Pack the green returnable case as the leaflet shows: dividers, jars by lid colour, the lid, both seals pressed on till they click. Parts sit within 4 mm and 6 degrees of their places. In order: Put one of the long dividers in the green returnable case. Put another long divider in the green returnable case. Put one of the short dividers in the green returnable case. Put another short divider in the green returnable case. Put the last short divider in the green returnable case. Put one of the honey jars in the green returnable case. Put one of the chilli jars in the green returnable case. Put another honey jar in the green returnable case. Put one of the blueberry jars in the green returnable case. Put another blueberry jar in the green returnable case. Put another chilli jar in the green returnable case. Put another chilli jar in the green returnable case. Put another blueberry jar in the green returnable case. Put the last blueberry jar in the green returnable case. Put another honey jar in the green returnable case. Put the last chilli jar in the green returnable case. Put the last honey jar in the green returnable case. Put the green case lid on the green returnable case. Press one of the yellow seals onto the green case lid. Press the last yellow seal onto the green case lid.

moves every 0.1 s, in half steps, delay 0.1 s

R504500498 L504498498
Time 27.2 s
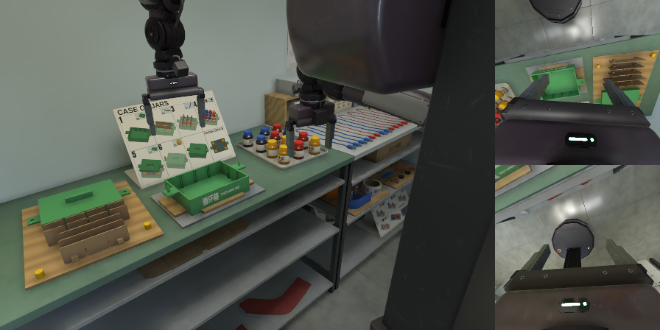C526 R538581443500600500592500540110e604547385 L454558429500600500408500460110e426461367

R512504498
R526512498
R548524497
R570536495
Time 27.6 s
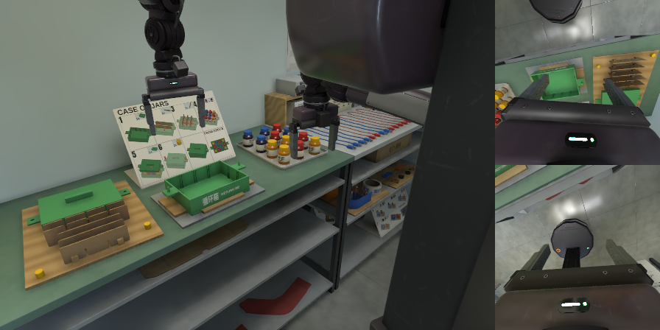C526 R541583443500600500592500540110e606547383 L454558429500600500408500460110e426461367

R583544495
R589548494
R592548495
R590548496
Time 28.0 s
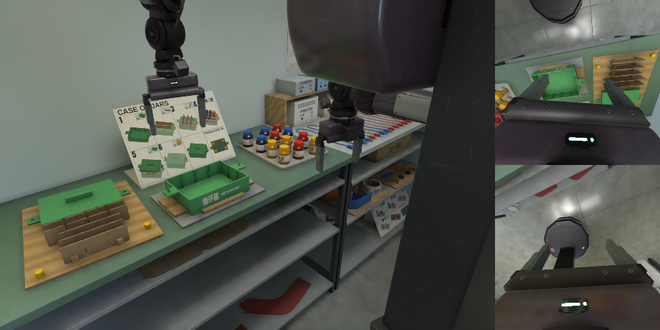C526 R560594442500600500592500540110e614544371 L454558429500600500408500460110e426461367

R586548496
R580544494
R565534495
R546524497
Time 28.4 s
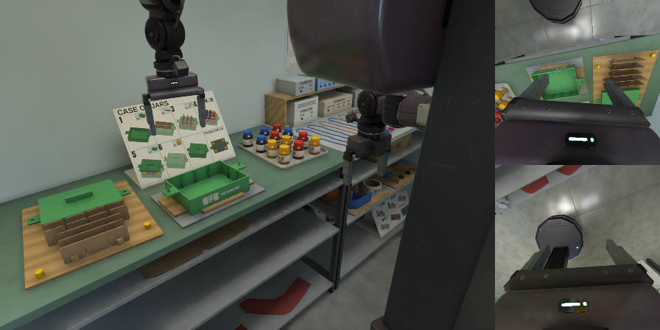C526 R578604441500600500592500540110e612539358 L454558429500600500408500460110e426461367

R526512498
hold
hold
R502500499
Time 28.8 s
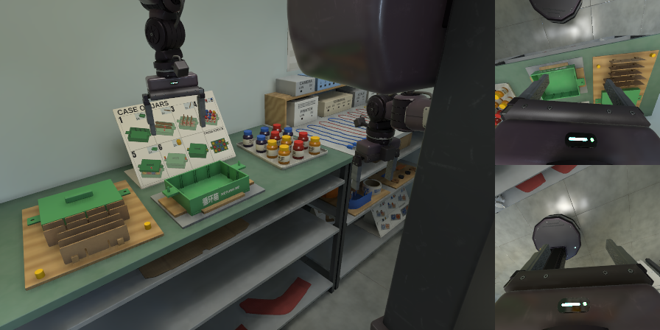C526 R582606440500600500592500540110e610538355 L454558429500600500408500460110e426461367

hold
hold
R504498498
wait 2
R502500499
B504499501
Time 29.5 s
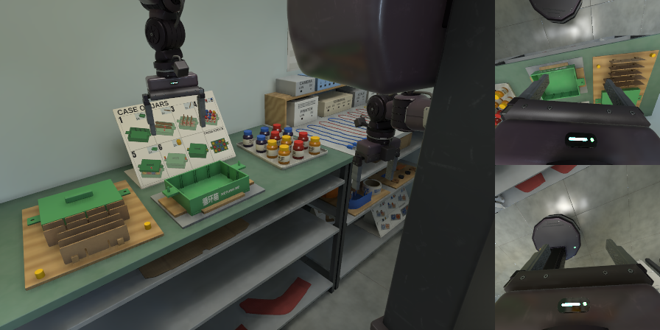C526 R583606440500600500592500540110e611538355 L454558429500600500408500460110e426461367

B512496505
B524492510
B534489514
B541487517
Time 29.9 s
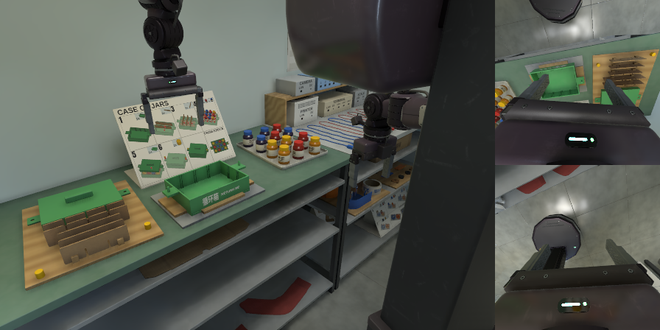C526 R581606445500600500591500542110e610538362 L452558431500600500409500459110e425461371

L500502509 B544486518
B543486517
B537488515
B528491512
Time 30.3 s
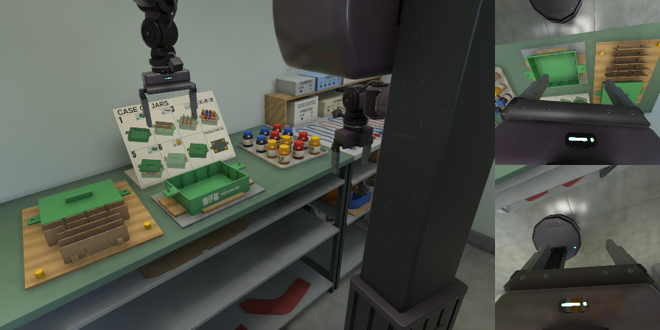C526 R573607468500600500589500546110e607538385 L445559448500600499411500454110e422461384

B518495508
hold
hold
hold
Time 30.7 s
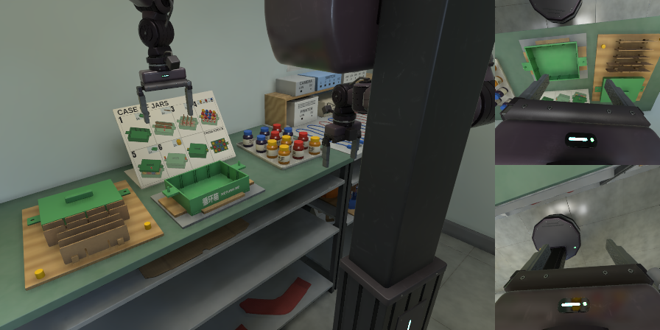C526 R569606477500600500587500549110e605538394 L442558454500600499412500452110e420461388

hold
hold
hold
hold
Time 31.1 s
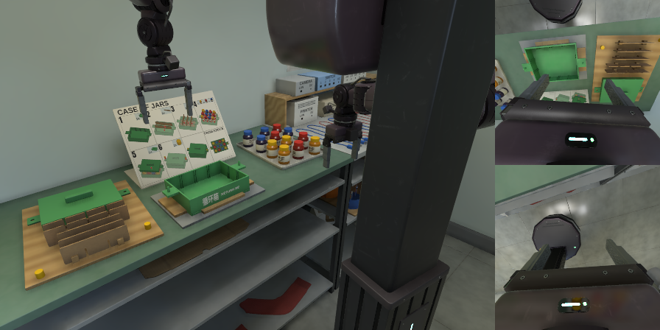C526 R569606476500600500587500549110e605538394 L442558452500600500412500452110e420461389

hold
hold
R503500496 L503498496
R502508499e498512505 L502508499e500510504
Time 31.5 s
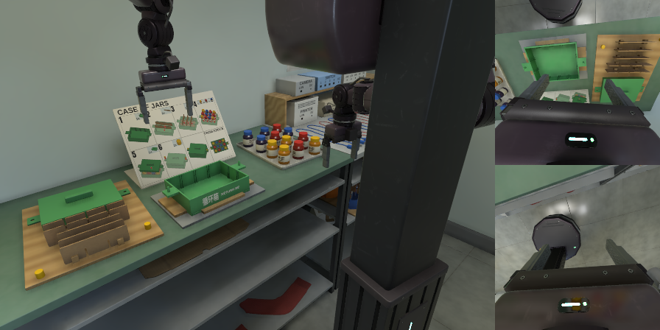C526 R569606477500600500587500549110e605538394 L442558453500600500412500452110e420461389

R501522502e498526505 L503522501e500524504
R501536502e499538503 L503536501e500536504
R502546499e499542503 L502546499e500544504
R502548499e500542504 L501548497e500544504
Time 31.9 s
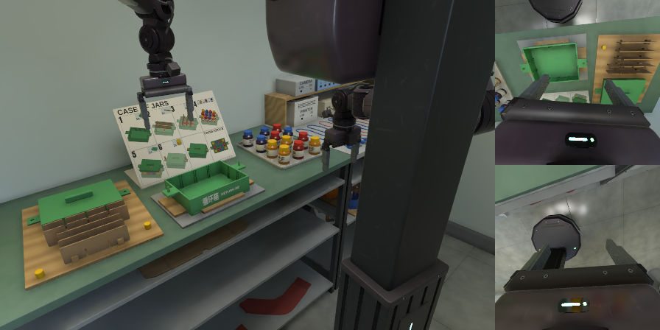C526 R569611477500600500587500549110e605543395 L442563453500600500412500452110e420465389

R504542498e500540504 L504540498e500540504
R503538496e499540503 L504536498e502538504
R502540499e499542503 L504538498e501540502
R503540501e499542503 L502540499e499542503
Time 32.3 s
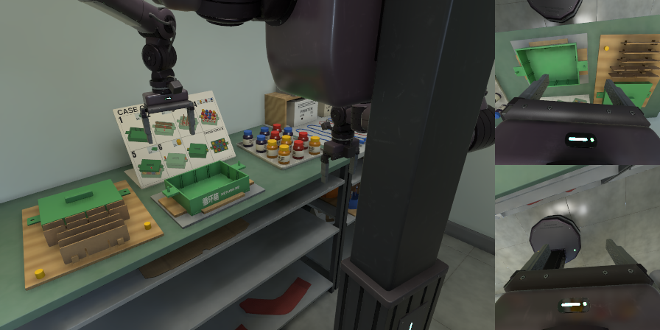C526 R569621476500600500587500549110e605552395 L442573453500600500412500452110e420475389

R502536499e499542503 L502536499e501540502
R501538497e499542503 L502538499e501540502
R501540497e499542503 L504538498e501542502
R502534499e499542503 L504532498e501538502
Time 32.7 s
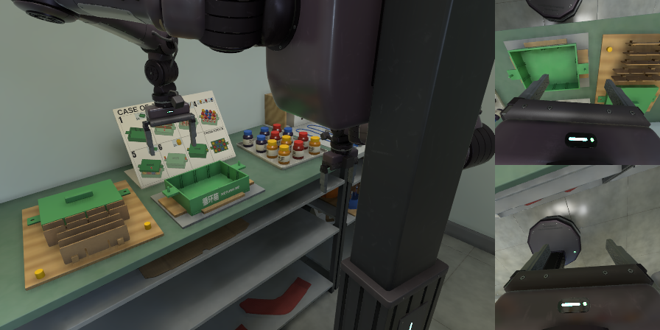C526 R569630477500600500587500549110e605561395 L442582453500600500412500452110e420484389

R503520501e498534501 L502518499e500528500
R502506499e498516501
hold
hold
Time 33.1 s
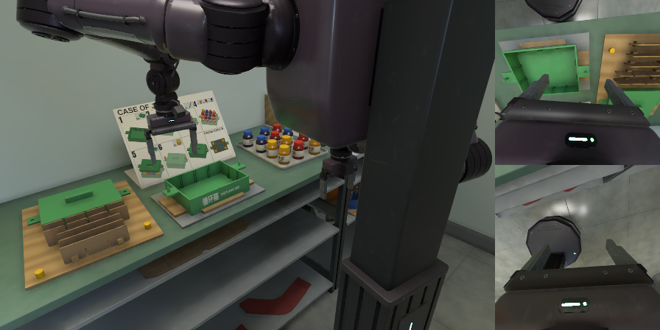C526 R569635477500600500587500549110e605567394 L442587453500600500412500452110e420490389

hold
hold
L495504496500504500460
L486506494500512500460
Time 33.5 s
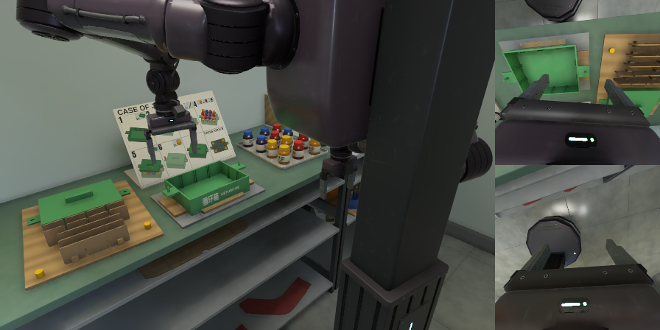C526 R569635477500600500587500549110e605567394 L442587453500600500412500452110e420490389

L469510489500520500460
L459516485500528500500
L452520482500534500460
L445520481501536502460
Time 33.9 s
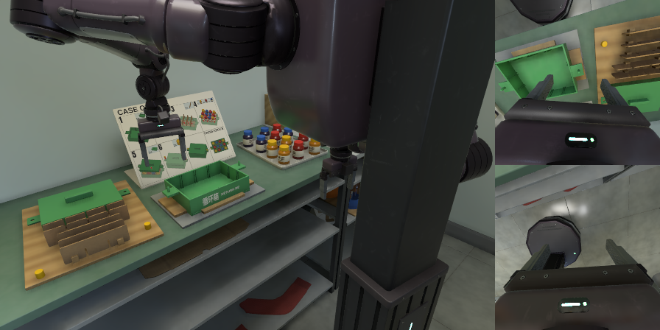C526 R569635477500600500587500549110e605567394 L434590451501600499405500469086e419491386

L445522481501536502460
L445522481500538500460
L447520480500538500500
L446520483501536502500
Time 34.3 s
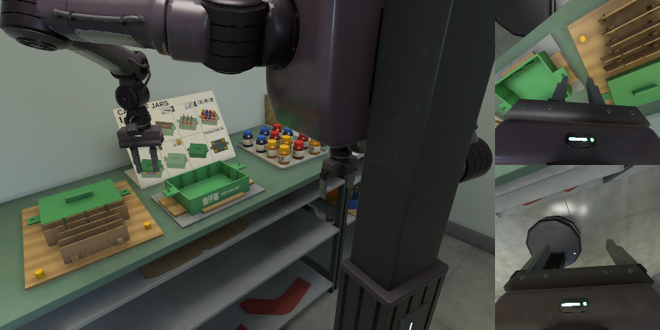C526 R569635477500600500587500549110e605567394 L421595447501600499400501497028e418492381

L445520481501536502500e498518492
L445520481500538500500e497524490
L447520480500538500500
L448520482501538502500
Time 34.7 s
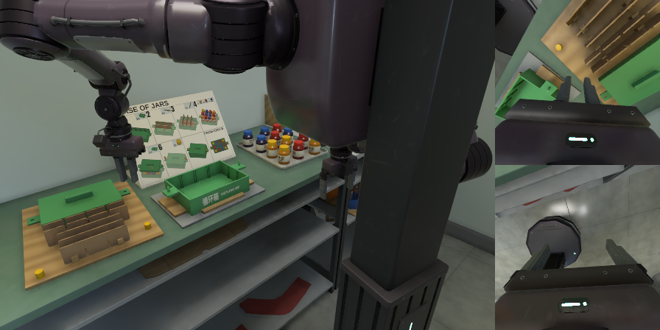C526 R569635477500600500587500549110e605567394 L409601443501600499403501526024e418496378

L446520483501538502500e498514501
L445520481501538502500e498516501
L445520481501536502500e502512508
L446520483500536500500e500516513
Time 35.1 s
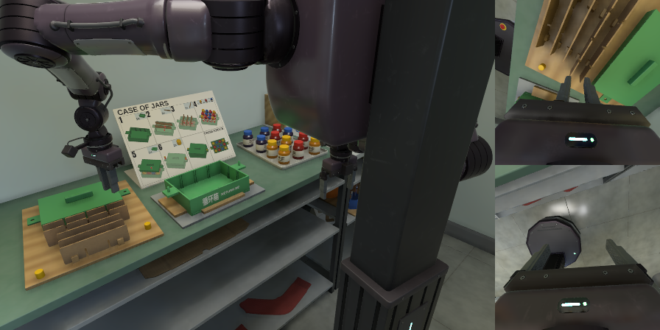C526 R569635477500600500587500549110e605566395 L396606439500600500415500552024e418499378

Re499506503 L446518483500538500500e500520513
L448518482501538502500e500520513
L453518484501534502500e503514519
L460516485501528502500e502516517
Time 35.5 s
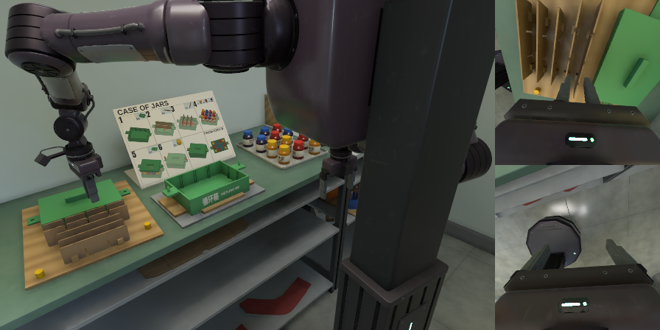C526 R569635477500600500587500548110e605567394 L383610435500600500433500574024e418502380

L473508492501518502500e502516512
L487504493498510501500
hold
hold
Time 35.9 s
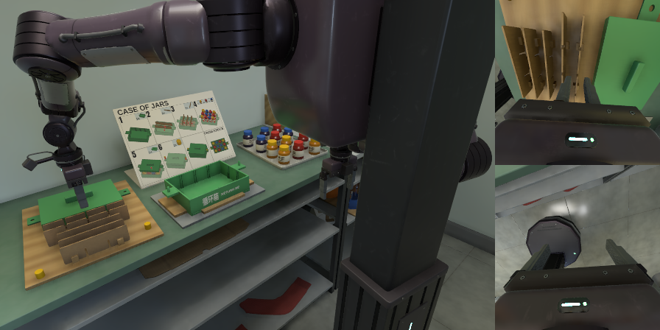C526 R569635477500600500587500549110e605567394 L378613433500600500443500582024e418505383

hold
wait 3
L504496498
L505496497
hold
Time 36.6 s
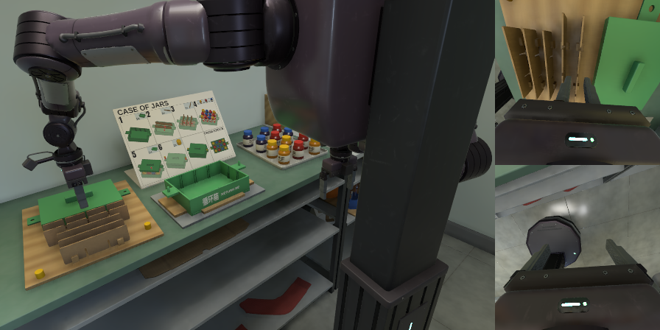C526 R569635477500600500587500549110e605567394 L378613433500600499443500582024e418505383

hold
hold
L502516499
L502536499
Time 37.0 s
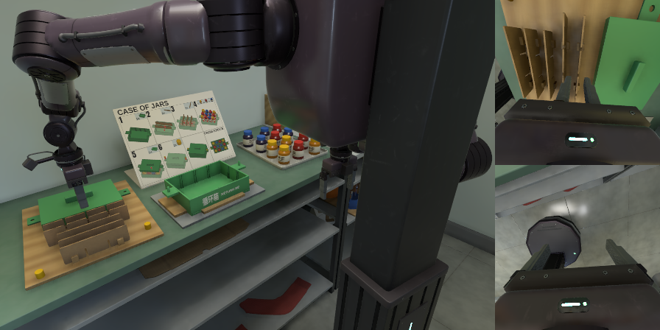C526 R569635477500600500587500549110e605567394 L378613433500600500443500582024e418505382

L502544499500502500500
L500542500503502501476
L502528499
L503510496
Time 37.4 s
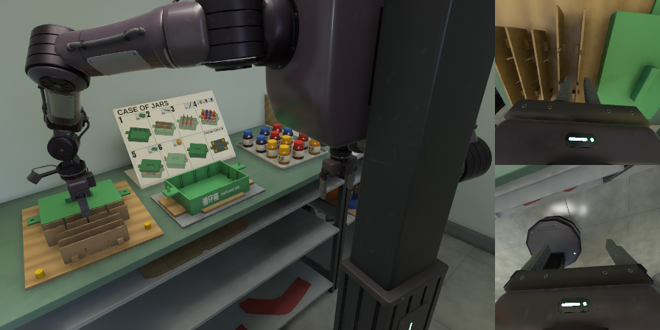C526 R569635477500600500587500549110e605567394 L378623433500600500444500583024e419510386

hold
hold
hold
hold
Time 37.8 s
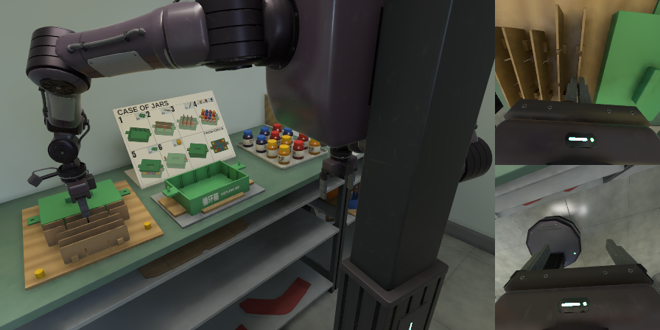C526 R569635477500600500587500549110e605567394 L378623433500600501444499583003e419511386

hold
hold
L504478498
L504454500
L510430502
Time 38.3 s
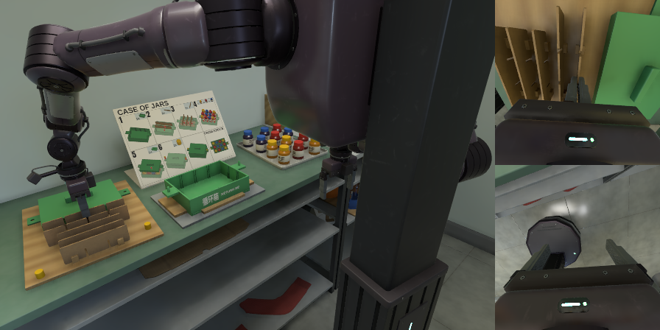C526 R569635477500600500587500549110e605567394 L378621433500600501444499583002e419510385

L520418503
L540422511
L559436519499498498500e499468480
L582458527
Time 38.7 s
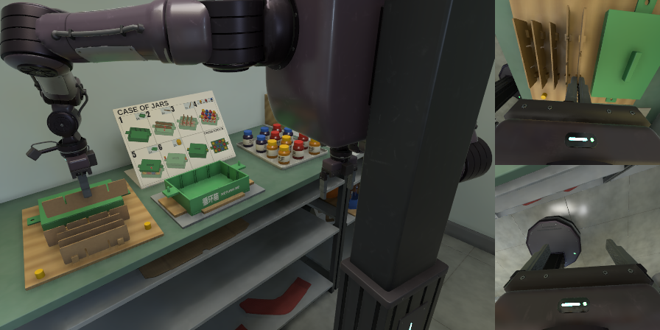C526 R569635476500600500587500549110e605567394 L384604435500600501443499582002e418502378

L599478534498496501500
L604494539
L602504544499498498500
L598508550501498497500e504502543
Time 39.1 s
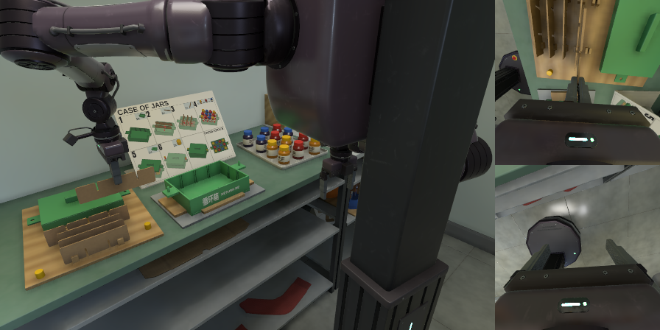C526 R569635477500600500587500549110e605567395 L405601443499600500442500581002e418499376

L594506555502498499500e508502554
L592506560500496500500e509504565
L592506565
L588508569500498500500
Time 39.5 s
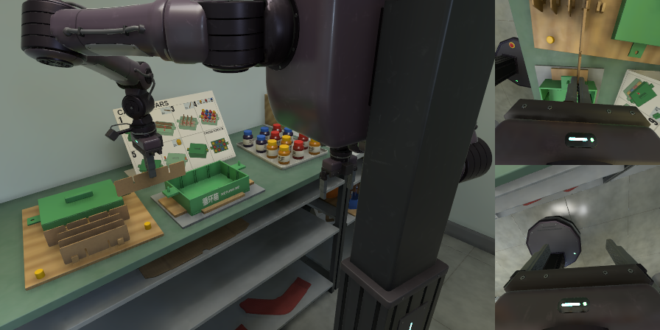C526 R569635477500600500587500549110e605567394 L425603456500600500440500580002e419500388

L583506569500496500500
L578506568
L572504564502498499500
L554504548502498499500e530504559
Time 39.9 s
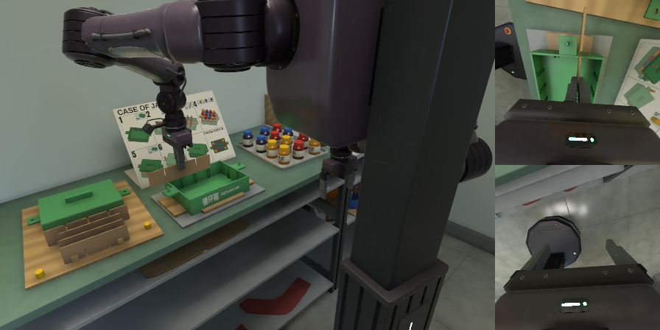C526 R569635477500600500587500549110e605567394 L443604471500600499438500578002e425503405

L534502530e522502538
L516498514e511504517
Le505502509
hold
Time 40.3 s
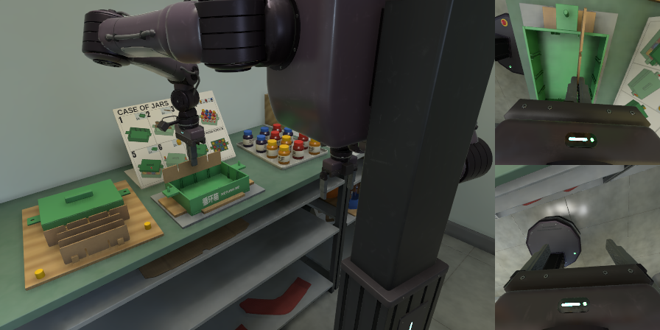C526 R569635477500600500587500549110e605567394 L450605478500600500437500578002e430504413

hold
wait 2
L501500497
hold
hold
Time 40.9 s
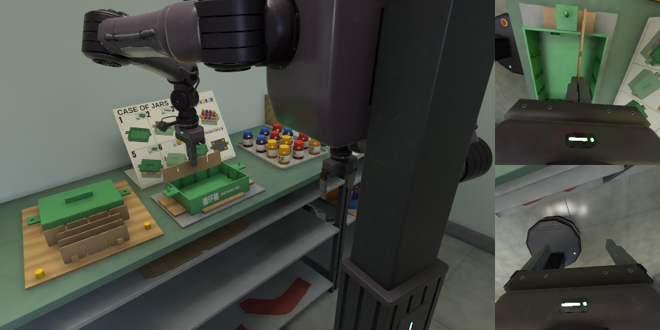C526 R569635477500600500587500549110e605567394 L450605478500600500437500578002e430504413

L499498498
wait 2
L514500506
L526502516
L528506519
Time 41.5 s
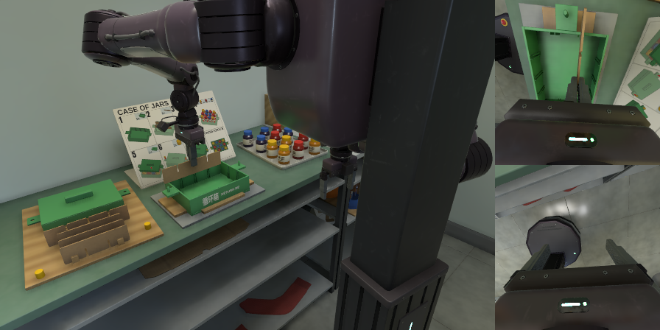C526 R569635477500600500587500549110e605567394 L450605478500600500437500578002e430504414

L524512517499498503500
L516520510
L505526502
L501534497502500499500
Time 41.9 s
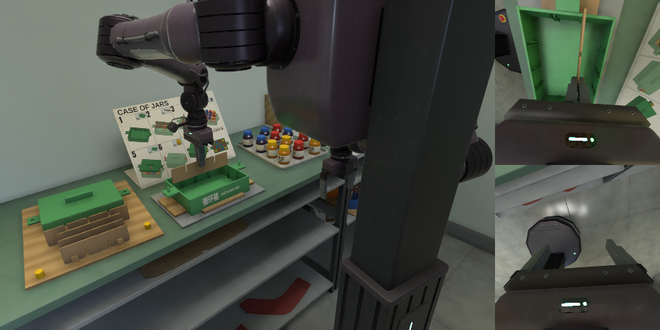C526 R569635477500600500587500549110e605567394 L455608482499600499437500577002e434507419

L501540497
L501542497
L501540497
L502530499
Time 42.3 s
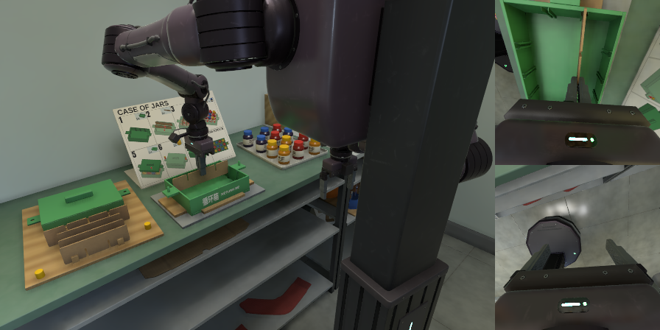C526 R569635477500600500587500549110e605567394 L455617482500600500437500578002e435512420

L502518499
L499508498
L499502498
hold
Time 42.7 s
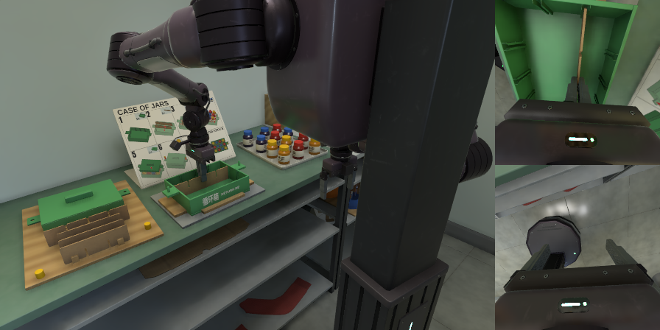C526 R569635477500600500587500549110e605567394 L455622482500600500437500577002e437515421

hold
L501500497500500500520
hold
hold
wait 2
